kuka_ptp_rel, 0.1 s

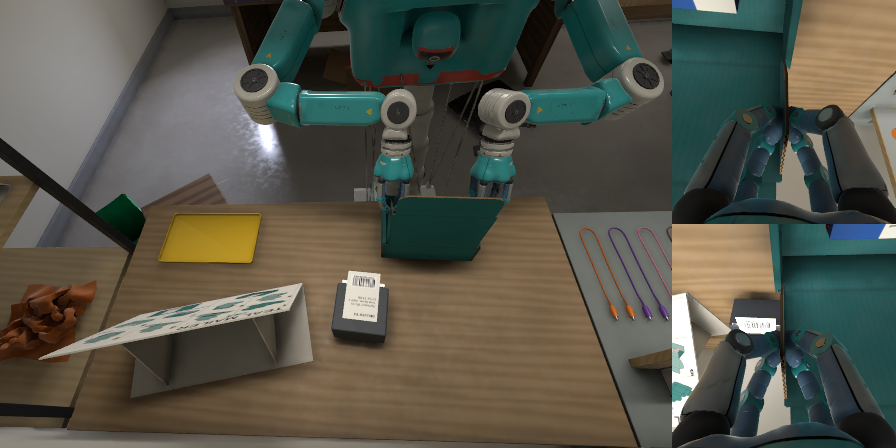R joints 67 40 -67 110 47 -91 40, 497 -133 183, 48 -5 -87, 68 65 34, 2, tips 0 -8 122, 7 0 122, 0 7 122, -7 0 123. L joints 64 28 -60 102 41 -94 32, 510 75 180, 49 1 -87, -63 69 -35, 3, tips 0 8 121, 7 0 122, 0 -8 122, -7 0 122. Torso joints 510. Base. Camera 919 -212 810, -52 -6 -85, 0 100 -7

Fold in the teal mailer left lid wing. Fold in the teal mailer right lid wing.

R: PTP_REL {A1 -0.68, A2 -0.06, A3 -1.43, A4 2.57, A5 -4.00, A6 -0.91, A7 2.78}
R: GRIP(0.0)
L: PTP_REL {A1 -1.06, A2 0.58, A3 -1.49, A4 3.02, A5 -3.62, A6 -0.10, A7 2.36}
L: GRIP(0.0)
L: SET_index({index_x -0.5, index_y -0.5, index_z -1.0})
